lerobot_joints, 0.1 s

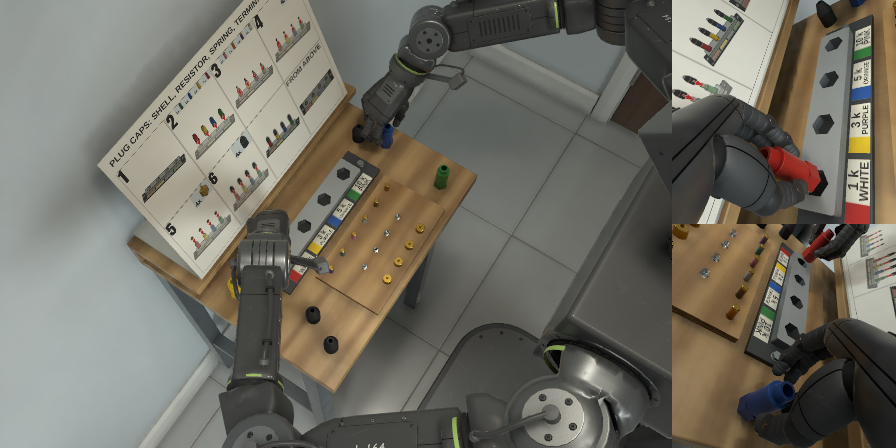R joints 51 49 -73 83 98 -49 -57, 508 -191 50, 0 0 -100, 25 97 0, 34, tips 13 16 104, 20 63 105, 5 63 105, -8 34 55, -18 33 50. L joints 64 40 -92 91 65 -35 6, 531 91 64, 0 -1 -100, -63 78 -1, 16, tips 13 -25 104, 20 -53 105, 5 -53 105, -8 -35 48, -18 -35 44. Torso joints 792. Base. Camera 187 399 1189, 24 -32 -92, -83 -56 -2
{"right_j1.pos": 51.1, "right_j2.pos": 48.6, "right_j3.pos": -73.1, "right_j4.pos": 83.5, "right_j5.pos": 97.6, "right_j6.pos": -49.3, "right_j7.pos": -56.8, "right_grip.pos": 42, "right_thumb_x.pos": 12.8, "right_thumb_y.pos": 16.4, "right_thumb_z.pos": 104.3, "right_index_x.pos": 19.8, "right_index_y.pos": 62.7, "right_index_z.pos": 105.1, "right_middle_x.pos": 5.2, "right_middle_y.pos": 63.1, "right_middle_z.pos": 105.1, "right_ring_x.pos": -8.3, "right_ring_y.pos": 33.5, "right_ring_z.pos": 55.3, "right_little_x.pos": -17.7, "right_little_y.pos": 32.7, "right_little_z.pos": 49.9, "left_j1.pos": 64.2, "left_j2.pos": 39.9, "left_j3.pos": -92.3, "left_j4.pos": 91.1, "left_j5.pos": 65.4, "left_j6.pos": -34.6, "left_j7.pos": 6.3, "left_grip.pos": 19, "left_thumb_x.pos": 12.6, "left_thumb_y.pos": -24.9, "left_thumb_z.pos": 104.1, "left_index_x.pos": 19.7, "left_index_y.pos": -53.5, "left_index_z.pos": 105.0, "left_middle_x.pos": 5.5, "left_middle_y.pos": -52.8, "left_middle_z.pos": 104.8, "left_ring_x.pos": -8.0, "left_ring_y.pos": -35.3, "left_ring_z.pos": 48.3, "left_little_x.pos": -18.2, "left_little_y.pos": -34.8, "left_little_z.pos": 43.9, "t1.pos": 792.4, "forward.pos": 0.0, "left.pos": 0.0, "turn_left.pos": 0.0}

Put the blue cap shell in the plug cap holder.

{"right_j1.pos": 49.8, "right_j2.pos": 47.4, "right_j3.pos": -73.1, "right_j4.pos": 81.4, "right_j5.pos": 97.7, "right_j6.pos": -48.3, "right_j7.pos": -58.6, "right_grip.pos": 43, "right_thumb_x.pos": 12.8, "right_thumb_y.pos": 15.5, "right_thumb_z.pos": 104.7, "right_index_x.pos": 19.7, "right_index_y.pos": 62.4, "right_index_z.pos": 105.5, "right_middle_x.pos": 5.2, "right_middle_y.pos": 63.2, "right_middle_z.pos": 105.1, "right_ring_x.pos": -8.6, "right_ring_y.pos": 33.6, "right_ring_z.pos": 55.4, "right_little_x.pos": -17.5, "right_little_y.pos": 32.7, "right_little_z.pos": 49.9, "left_j1.pos": 64.2, "left_j2.pos": 39.8, "left_j3.pos": -92.3, "left_j4.pos": 91.1, "left_j5.pos": 65.3, "left_j6.pos": -34.7, "left_j7.pos": 6.4, "left_grip.pos": 1, "left_thumb_x.pos": 13.3, "left_thumb_y.pos": -32.2, "left_thumb_z.pos": 102.2, "left_index_x.pos": 19.1, "left_index_y.pos": -49.5, "left_index_z.pos": 103.9, "left_middle_x.pos": 5.4, "left_middle_y.pos": -49.2, "left_middle_z.pos": 103.4, "left_ring_x.pos": -8.1, "left_ring_y.pos": -35.4, "left_ring_z.pos": 48.1, "left_little_x.pos": -18.0, "left_little_y.pos": -34.9, "left_little_z.pos": 44.0, "t1.pos": 792.4, "forward.pos": 0.1, "left.pos": 0.0, "turn_left.pos": 0.0}
